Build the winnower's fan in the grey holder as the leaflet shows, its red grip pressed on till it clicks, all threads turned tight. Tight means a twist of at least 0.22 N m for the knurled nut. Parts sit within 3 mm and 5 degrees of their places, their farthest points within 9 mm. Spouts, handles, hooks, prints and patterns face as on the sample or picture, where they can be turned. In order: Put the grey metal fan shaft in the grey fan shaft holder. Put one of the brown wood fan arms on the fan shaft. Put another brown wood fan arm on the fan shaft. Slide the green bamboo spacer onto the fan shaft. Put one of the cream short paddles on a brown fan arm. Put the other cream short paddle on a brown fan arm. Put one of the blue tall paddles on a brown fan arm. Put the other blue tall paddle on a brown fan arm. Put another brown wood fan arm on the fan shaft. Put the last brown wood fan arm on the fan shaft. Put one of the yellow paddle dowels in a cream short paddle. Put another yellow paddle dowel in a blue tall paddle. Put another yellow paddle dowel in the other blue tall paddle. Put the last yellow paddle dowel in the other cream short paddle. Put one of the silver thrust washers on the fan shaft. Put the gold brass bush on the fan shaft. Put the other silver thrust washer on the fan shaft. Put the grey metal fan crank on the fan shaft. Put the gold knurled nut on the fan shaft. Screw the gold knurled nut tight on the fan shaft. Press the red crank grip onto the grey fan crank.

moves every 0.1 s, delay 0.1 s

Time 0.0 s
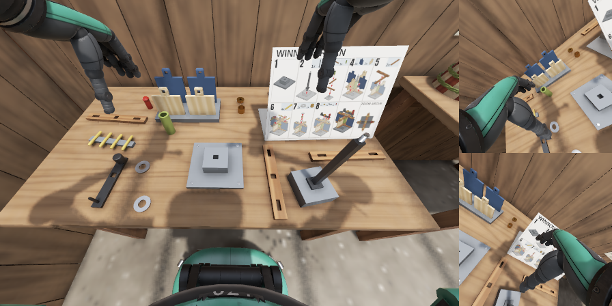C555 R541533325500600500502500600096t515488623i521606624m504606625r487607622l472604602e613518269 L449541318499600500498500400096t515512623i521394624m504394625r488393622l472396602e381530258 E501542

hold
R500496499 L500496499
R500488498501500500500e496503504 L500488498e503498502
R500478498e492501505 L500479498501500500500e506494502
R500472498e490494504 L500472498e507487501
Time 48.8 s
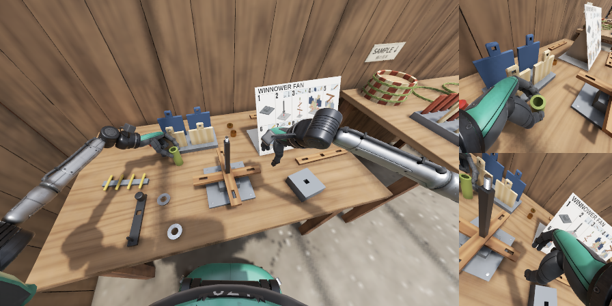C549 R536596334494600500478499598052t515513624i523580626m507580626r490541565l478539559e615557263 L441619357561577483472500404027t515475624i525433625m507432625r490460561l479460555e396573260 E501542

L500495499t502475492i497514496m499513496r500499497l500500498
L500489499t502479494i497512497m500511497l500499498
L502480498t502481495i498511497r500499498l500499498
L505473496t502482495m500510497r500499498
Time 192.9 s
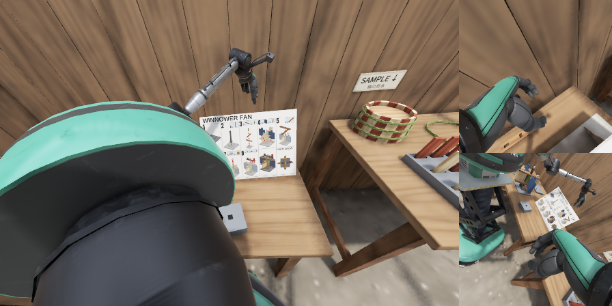C543 R605563231500600500432500573011t515534624i524560625m507560625r490540566l479539560e592559154 L522578429519598498484501401052t515487624i524420625m507420625r490460566l479461560e458555344 E560541

L452529508500497500500
L451529507500497500500
L450530506500497501500
L449530506500497501500
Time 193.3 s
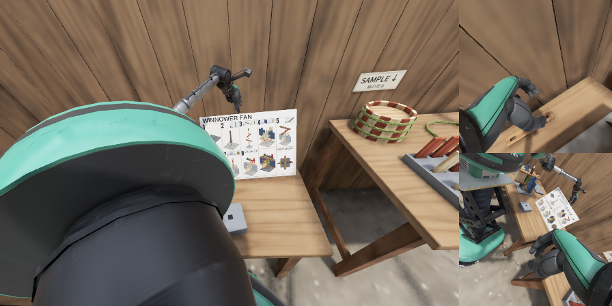C543 R605563231500600500432500573011t515534624i524560625m507560625r490540566l479539560e592559154 L503589432519598499488502401052t515487624i524420625m507420625r490460566l479461560e445557339 E560541

L449530505500497501500
L450531504500497501500
L451532504500497501500
L452533504500497500500
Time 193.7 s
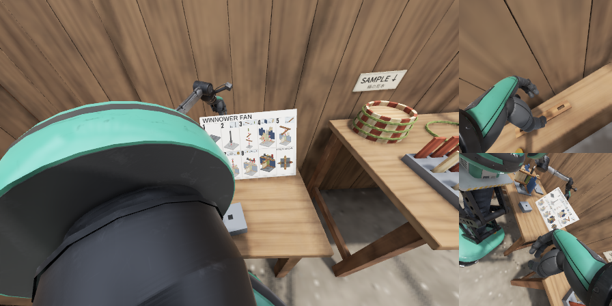C543 R605563231500600500432500573011t515534624i524560625m507560625r490540566l479539560e592559154 L483601434518598500491502400052t515487624i524420625m507420625r490460566l479461560e439564333 E560541

L455535503500497500500
L461538503500497500500
L470540503
L484538504500498501500
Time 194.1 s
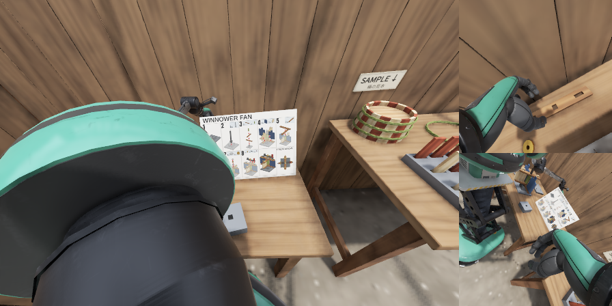C543 R605563231500600500432500573011t515534624i524560625m507560625r490540566l479539560e592559154 L465616436519598501495501400052t515487624i524420625m507420625r490460566l479461560e438569329 E560541

L497533504
L503524504
L503515503
L501507502
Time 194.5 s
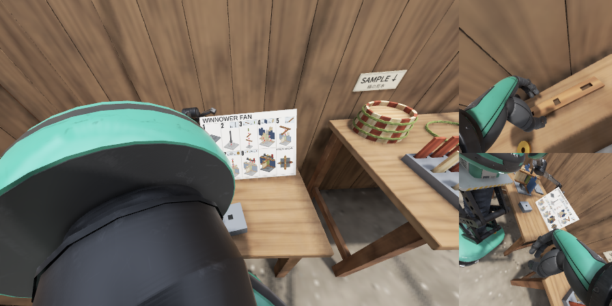C543 R605563231500600500432500573011t515534624i524560625m507560625r490540566l479539560e592559154 L463628438518598501497501400052t515487624i524420625m507420625r490460566l479461560e442571330 E560541

hold
L500500500
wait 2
L500505501501499500500
L500512501
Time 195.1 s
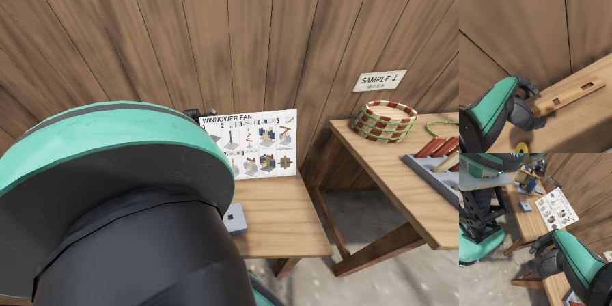C543 R605563231500600500432500573011t515534624i524560625m507560625r490540566l479539560e592559154 L463630439518598501497502400052t515487624i524420625m507420625r490460566l479461560e443572330 E560541

L500521501
L500525502
L500523501
L500516500
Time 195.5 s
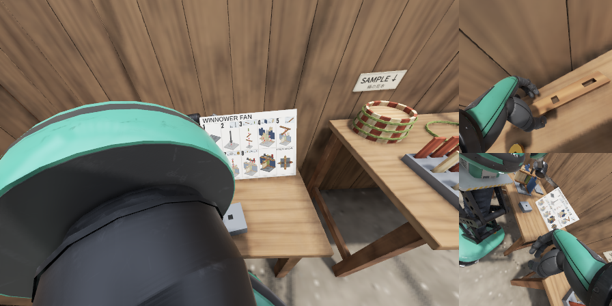C543 R605563231500600500432500573011t515534624i524560625m507560625r490540566l479539560e592559154 L463637439518598502498502400052t515487624i524420625m507420625r490460566l479461560e448573332 E560541

L500508500
hold
hold
hold
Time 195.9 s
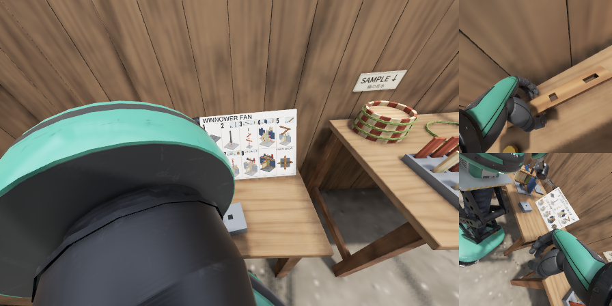C543 R605563231500600500432500573011t515534624i524560625m507560625r490540566l479539560e592559154 L463641440518598502498503400052t515487624i524420625m506420625r490460566l479461560e451573333 E560541

Lt500497500i500503500m500502500
Lt500491500i500508500m500508500
Lt500488500i500512500m500511500
Lt500489500i500512500m500511500
Lt500497500i500502500m500501500
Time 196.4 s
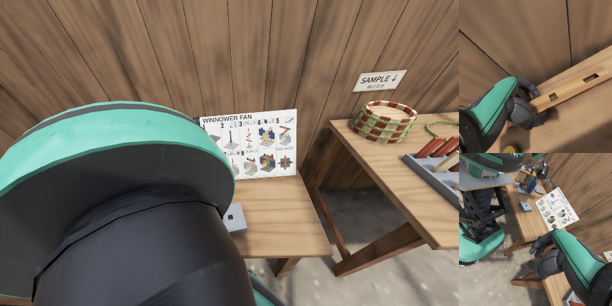C543 R605563231500600500432500573011t515534624i524560625m507560625r490540566l479539560e592559154 L463641440518598502498503400038t515479624i524428625m507427625r490460566l479461560e451573333 E560541

Lt502480494i499508497m499507497r500500498l500500498
Lt504463485i498516494m499515494r500500497
Lt505459482i497520493m499518493r500500497l501500497
Lt503469488i498517495m499515495r500500497
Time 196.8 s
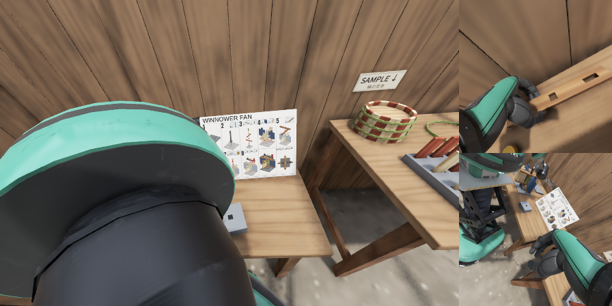C543 R605563231500600500432500573011t515534624i524560625m507560625r490540566l479539560e592559154 L463641440518598502498503400030t515475624i524430625m506429624r490460564l479461558e451573333 E560541

Lt503472490i498516496m499513496r500500497l501499497
Lr500500497
Lr500500497l500500498
Lr500499497l500500498
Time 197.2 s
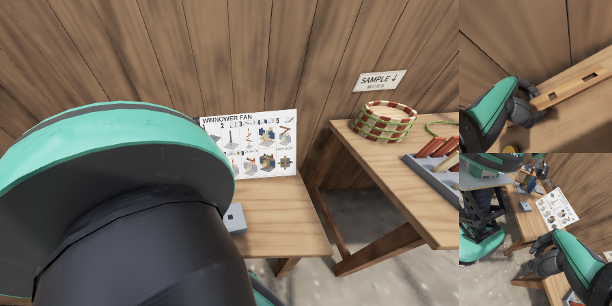C543 R605563231500600500432500573011t515534624i524560625m507560625r490540566l479539560e592559154 L463641440518598502498503400030t515474624i523429625m506429624r490460561l479460555e451573333 E560541

hold
L499496500
L499488500t502472490r499499498l500499498
L500475500501501500500
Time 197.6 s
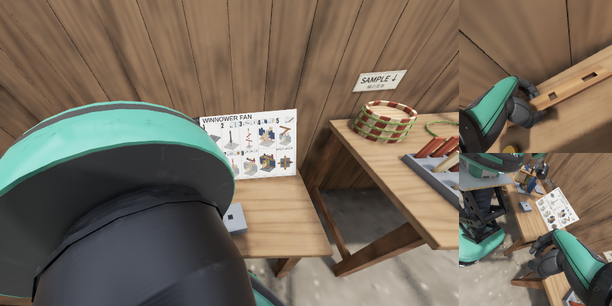C543 R605563231500600500432500573011t515534624i524560625m507560625r490540566l479539560e592559154 L462641439518598502498502400030t515474624i523429625m506429624r490459558l479460553e450573333 E560541

L500464498500504500500
L500452495500506500500t503470489i499517495m500515495r500499499l500499499
L500445492500508499500t503466486i498520494m500517494
L501442490500510499500t504462483i498522493m500519493
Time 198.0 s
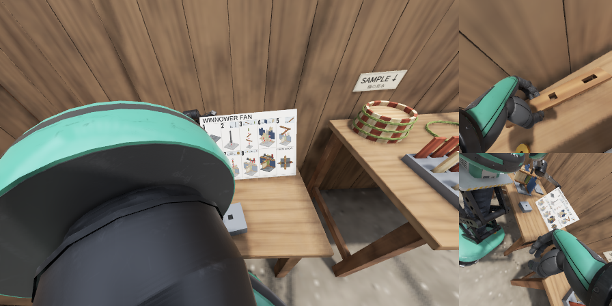C543 R605563231500600500432500573011t515534624i524560625m507560625r490540566l479539560e592559154 L463628438518598502493503400030t515474624i523429625m506429624r490458556l478459551e442571330 E560541

L501442489499510499500t505460481m499520492r500499500
L502441489499511500500t505461482
L503441488500511500500m499519492
L504442487500512500500t505463483i497521493m500519493
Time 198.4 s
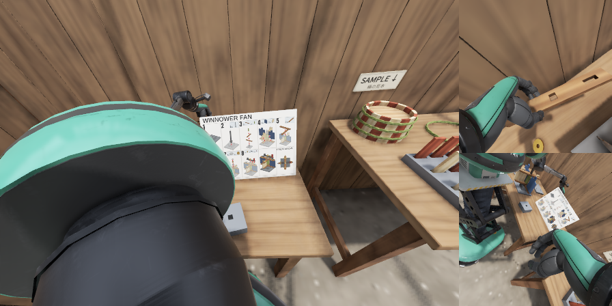C543 R605563231500600500432500573011t515534624i524560625m507560625r490540566l479539560e592559154 L464605434518598499480502402030t515474624i524430625m506429624r490457556l478458551e434567328 E560541

L505443486499512499500t504465484i497520493m500518493
L507443485499512499500t504466486i498519494m499517494
L509444484499512500500t504467486m499516494e498483507
L512445482500513500500e498482507
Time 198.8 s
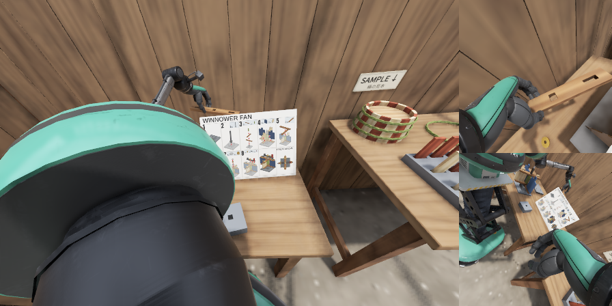C543 R605563231500600500432500573011t515534624i524560625m507560625r490540566l479539560e592559154 L466582428517598496464502407030t515474624i523430625m506429624r490457556l478458551e432562329 E560541

L516446479500513499500
L521451475499513499500
L526456471499513500500
L531465467500512500500
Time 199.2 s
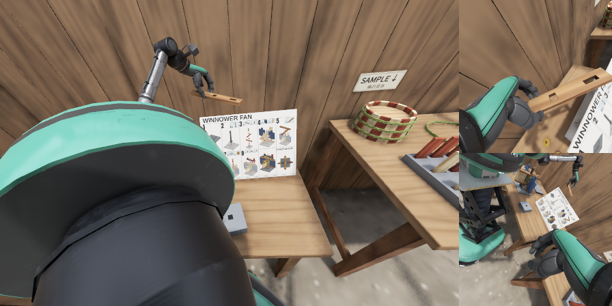C543 R605563231500600500432500573011t515534624i524560625m507560625r490540566l479539560e592559154 L473561419516599493448502414030t515474623i524430625m507429624r490457556l478458551e432556332 E560541

L535473463500512499500
L538484460499513499500
L539492458499513499500e499504498
L540500457499512499500e498506496
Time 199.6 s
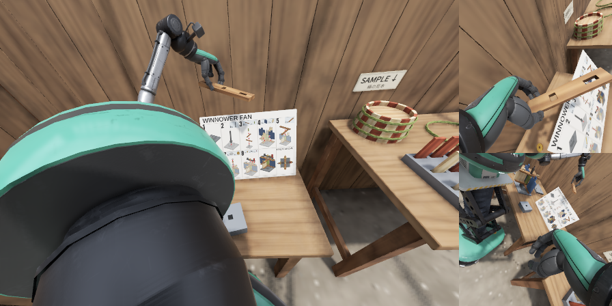C543 R605563231500600500432500573011t515534624i524560625m507560625r490540566l479539560e592559154 L486550404514599491434502424030t515474623i524430625m507429624r490457556l478458551e433556333 E560541

L539504457499512499500e499508496
L539508457499512499500e500509496
L538510457499512499500e500508496
L538511456499511499500e500506497
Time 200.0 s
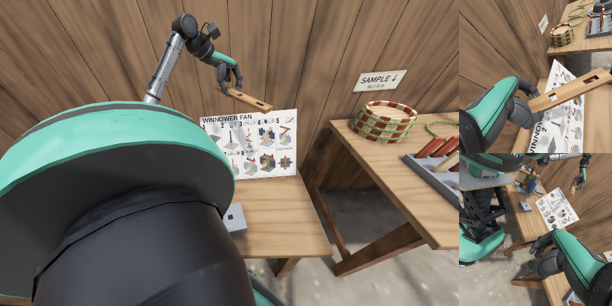C543 R605563231500600500432500573011t515534624i524560625m507560625r490540566l479539560e592559154 L502552386511599488423501437030t515474623i524430625m507429624r490457556l478458551e432558331 E560541

L537511456499510499500t505467487
L537511455499510499500
L536508456500510499500
L532503460500508499500
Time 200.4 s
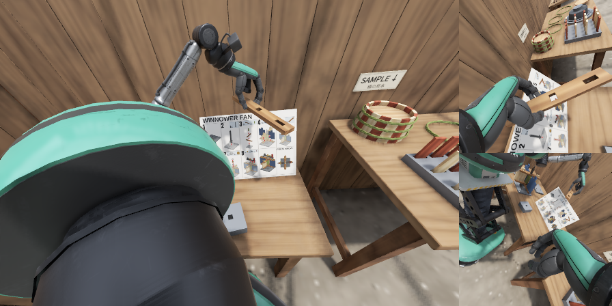C543 R605563231500600500432500573011t515534624i524560625m507560625r490540566l479539560e592559154 L517557368509599486414501449030t515474624i524430625m507429624r490457556l478458551e432560330 E560541

L526499466499506499500
L518495477499504499500
L511494486499503499500
L505496494
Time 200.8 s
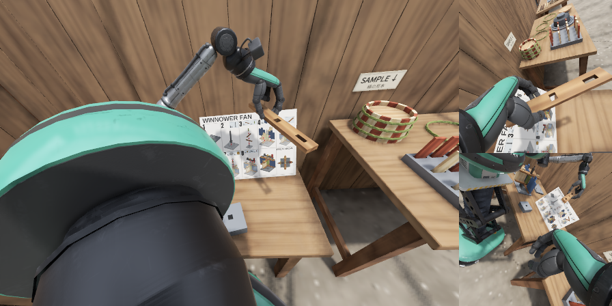C543 R605563231500600500432500573011t515534624i524560625m507560625r490540566l479539560e592559154 L527557354508599485410501457030t515474624i524430625m507429624r490457556l478458551e434558332 E560541

hold
hold
hold
B499501506
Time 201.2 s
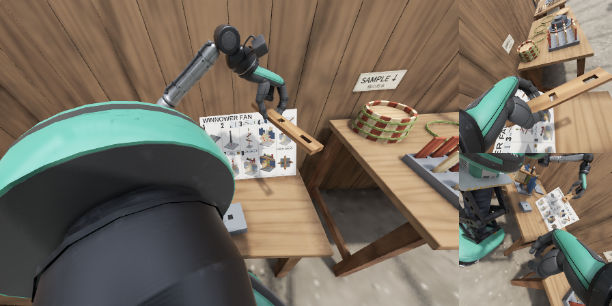C543 R605563231500600500432500573011t515534624i524560625m507560625r490540566l479539560e592559154 L529557352508598484409501458030t515474624i524430625m507429624r490457556l478458551e434557333 E560541

B496503518
B493506532
B491508545
B489510555
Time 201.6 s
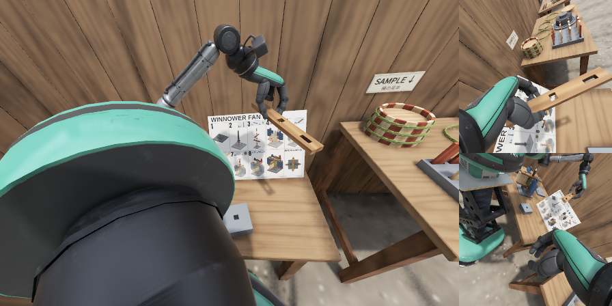C543 R605564231500600500432500573011t515534624i524560625m507560625r490540566l479539560e591559152 L529557352508598484409501458030t515474624i524430625m507429624r490457556l478458551e436557334 E560541

B487511565
B485512572
B484512578
B483513580
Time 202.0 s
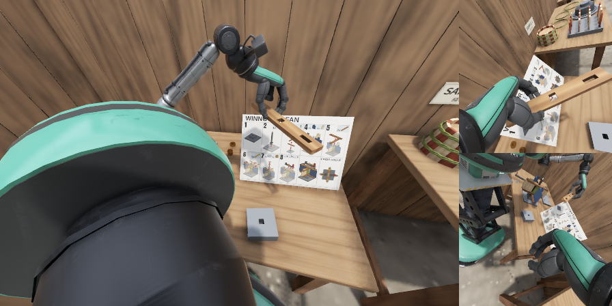C543 R605563231500600500432500573011t515534624i524560625m507560625r490540566l479539560e591559151 L529557352508598484409501458030t515474624i524430625m507429624r490457556l478458551e438557334 E560541

B483514581
B484513579
B485512575
B486511568
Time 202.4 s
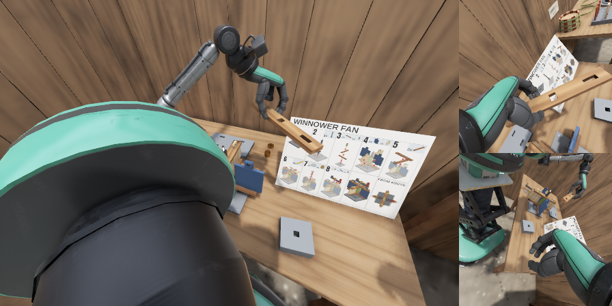C543 R605563231500600500432500573011t515534624i524560625m507560625r490540566l479539560e592559150 L529557352509598484409501458030t515474624i524430625m507429624r490457556l478458551e438557334 E560541

B488510559
B490508548
B493507536
B495505523
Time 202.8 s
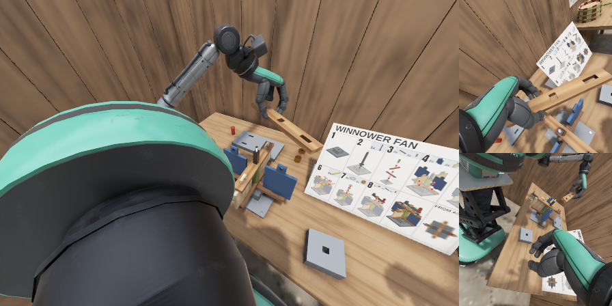C543 R605563231500600500432500573011t515534624i524560625m507560625r490540566l479539560e592559152 L529557352509598484409501458030t515474624i524430625m507429624r490457556l478458551e437557333 E560541

B498502511
B499502509
B500505517
B500509531
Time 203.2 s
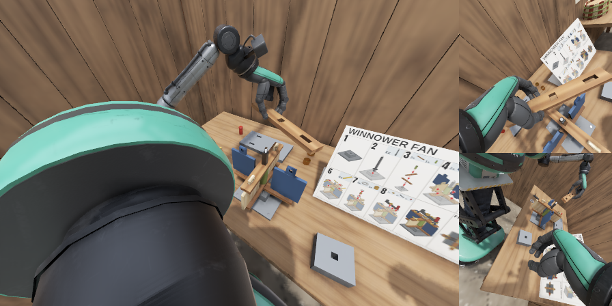C543 R605563231500600500432500573011t515534624i524560625m507560625r490540566l479539560e592559153 L529557352508598484409501458030t515474624i524430625m507429624r490457556l478458551e435557333 E560541

B500512545
B500515556
B500518565
B499520572
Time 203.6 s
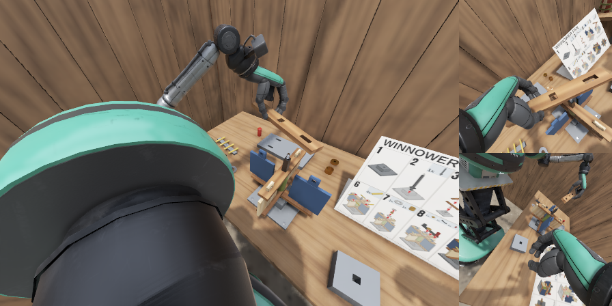C543 R605563231500600500432500573011t515534624i524560625m507560625r490540566l479539560e591559150 L529557352508598484409501458030t515474624i524430625m507429624r490457556l478458551e437557333 E560541

B499521578
B498521581
B499521581
B499521578
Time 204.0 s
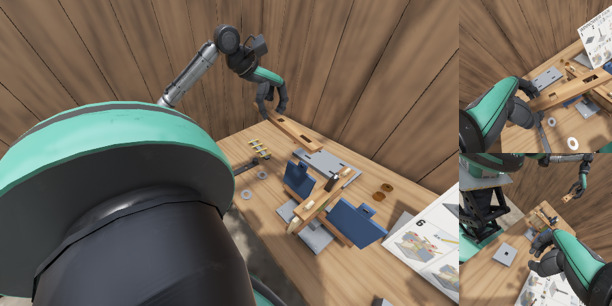C543 R605563231500600500432500573011t515534624i524560625m507560625r490540566l479539560e591559150 L529557352508598484409501458030t515474624i524430625m507429624r490457556l478458551e438557334 E560541

B499520573
B499518567
B499515558
B500512547
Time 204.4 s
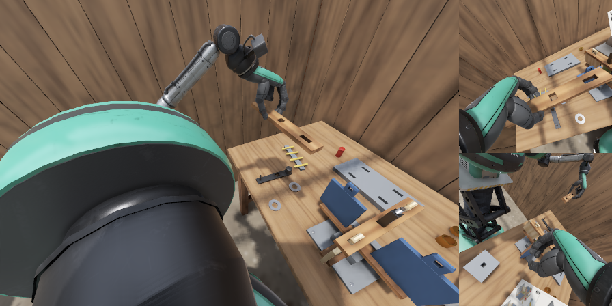C543 R605563231500600500432500573011t515534624i524560625m507560625r490540566l479539560e591559150 L529557352509598484409501458030t515474624i524430625m507429624r490457556l478458551e437557333 E560541

B500509534
B500506521
hold
hold
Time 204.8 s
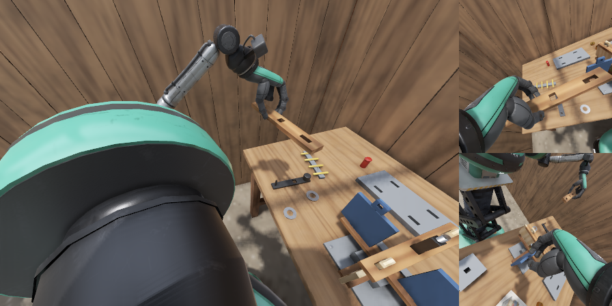C543 R605563231500600500432500573011t515534624i524560625m507560625r490540566l479539560e592559153 L529557352509598484409501458030t515474624i524430625m507429624r490457556l478458551e435557333 E560541

hold
hold
hold
hold
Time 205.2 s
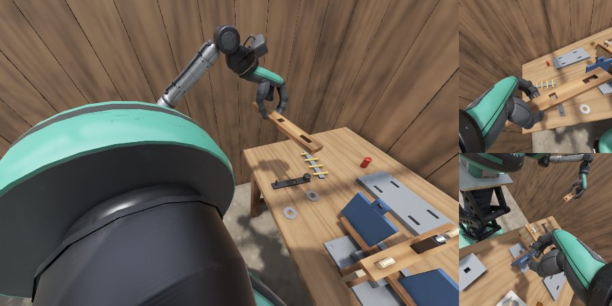C543 R605563231500600500432500573011t515534624i524560625m507560625r490540566l479539560e592559154 L529557352508598484409501458030t515474624i524430625m507429624r490457556l478458551e434557333 E560541

E497501
E480501
E451501
E416501
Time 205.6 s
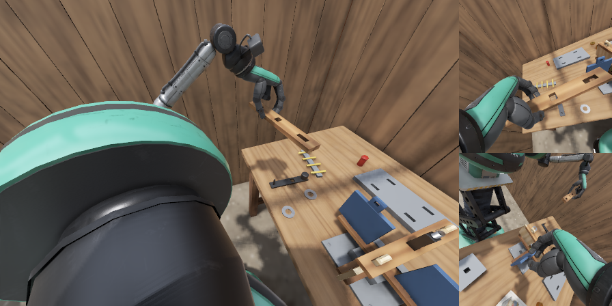C543 R605563234500600500429500571011t515534624i524560625m507560625r490540566l479539560e595559157 L524557353509598484411501455030t515474624i524430625m507429624r490457556l478458551e431557331 E558541

E384501
E362502
E351502
E354502
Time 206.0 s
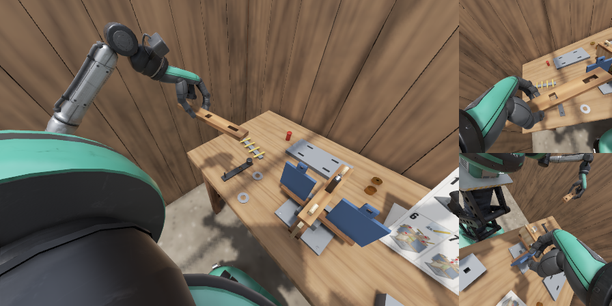C545 R591562280500600500405500532011t515534624i524560625m507560625r490540566l479539560e617558206 L466556350515598490440501420030t515474624i524430625m507429624r490457556l478458551e392556288 E531541

E370502
E398502
E434501
Lt503468487i497519494
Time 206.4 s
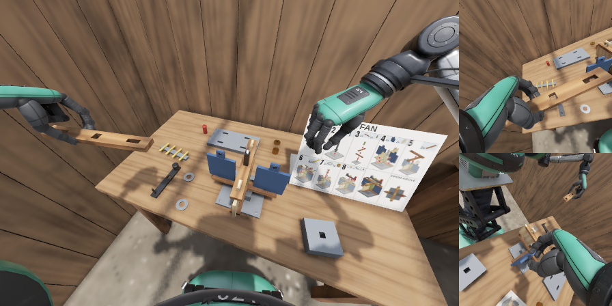C547 R553562318500600500402500480011t515534624i524560625m507560625r490540566l479539560e613558267 L410555316518598499488501401030t515474624i524430625m507429624r490457556l478458551e377556225 E501541

hold
hold
hold
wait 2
Lt504465486i498520493m499517494
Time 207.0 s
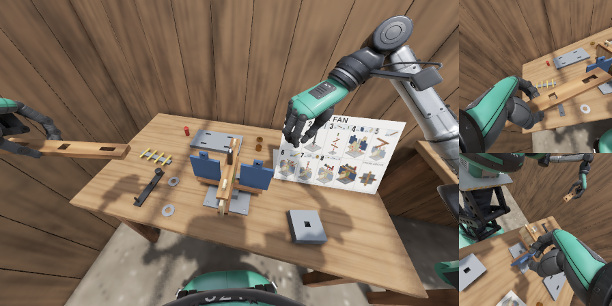C547 R546562322500600500404500472011t515534624i524560625m507560625r490540566l479539560e609558276 L403555309518598500496501400030t515474624i523430625m506429624r490457556l478458551e378556215 E497541

Lt504464485i498521493e502506504
Le504513509
L501500500e505517513
Le507519515
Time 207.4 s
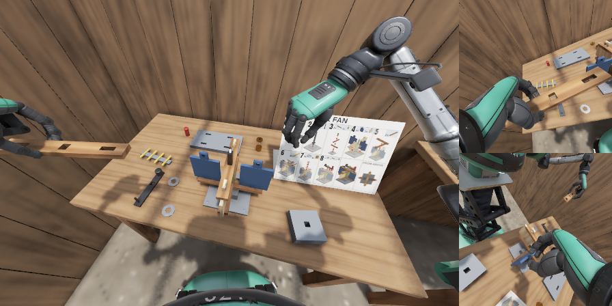C547 R546562322500600500404500472011t515534624i524560625m507560625r490540566l479539560e609558276 L403555309518598501496501400030t515474624i523430625m506430624r490457556l478458551e378558217 E497541

Le508520517
L501499500t504465486e509519518
Le508516515
L501499500500501500500
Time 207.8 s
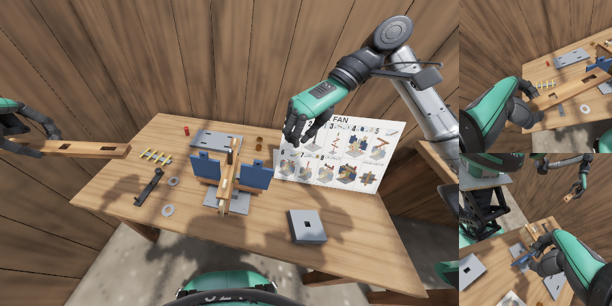C547 R546562322500600500404500472011t515534624i524560625m507560625r490540566l479539560e609558276 L403555308518598501497501400030t515474624i523430625m506430624r490457556l478458551e382566223 E497541

hold
hold
L504501501
L510502504
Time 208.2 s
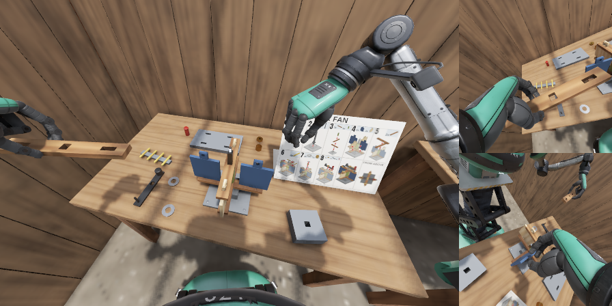C547 R546562322500600500404500472011t515534624i524560625m507560625r490540566l479539560e609558276 L403555309518598500496501400030t515475624i523430625m506430624r490457556l478458551e383568226 E497541

L519506509
L526509514t503466486i499520494m500516494
L533513521
L538515527500501499500
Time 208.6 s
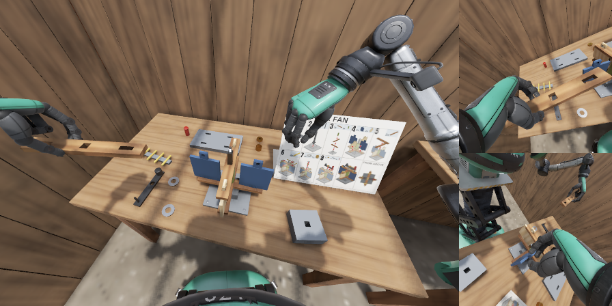C547 R546562322500600500404500472011t515534624i524560625m507560625r490540566l479539560e609558276 L412558313518598500496501400030t515475624i523430625m506430624r490457556l478458551e382566227 E497541

L540516532500502499500t504465485i497520493e492478520
L539515535e496482529
L539511536501502500500e505495540
L540507536501503499500e516510548
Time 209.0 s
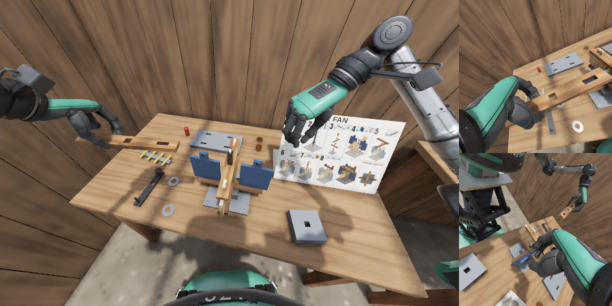C547 R546562322500600500404500472011t515534624i524560625m507560625r490540566l479539560e609558276 L427565325518598499494500400030t514475624i523430625m506430624r490457556l478458551e379558235 E497541

L545501532501504499500t504463484i499521493m500517493
L550499525501504500500
L554497515501504500500
L555497507500504500500t504464485i497520493m498517494
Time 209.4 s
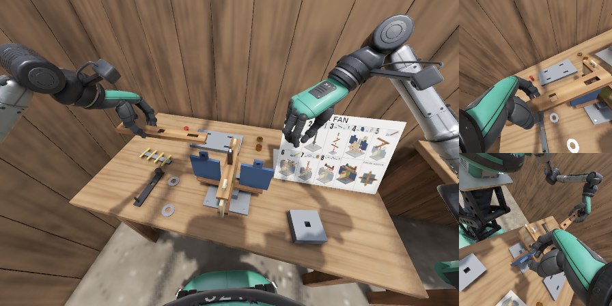C547 R546562322500600500404500472011t515534624i524560625m507560625r490540566l479539560e609558276 L445566337518598498489500401030t514474624i524430625m507429624r490457556l478458551e387562254 E497541

L555499501500503500500t505466486i497519494
L555501498501503500500
L555504495501504499500
L553506494500504499500t505467487m500516494
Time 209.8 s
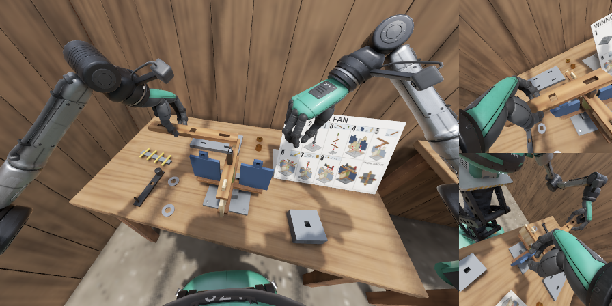C547 R546562322500600500404500472011t515534624i524560625m507560625r490540566l479539560e609558276 L468567338518598497484500401030t514475624i524430625m506430624r490457556l478458551e399565268 E497541

L549508493500503500500
L543509493500502500500
L533509494
L522508496500501499500
